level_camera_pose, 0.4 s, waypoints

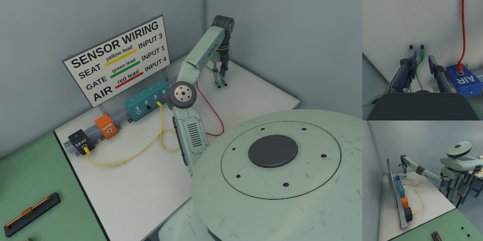R 129 681 801, 0 100 0, -94 0 -33, 28. Base. Camera 771, -7 79 61, 100 9 0
R532670450500600500406500467028 B500500500

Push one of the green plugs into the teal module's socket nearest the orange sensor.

R531686454500600500406500466028
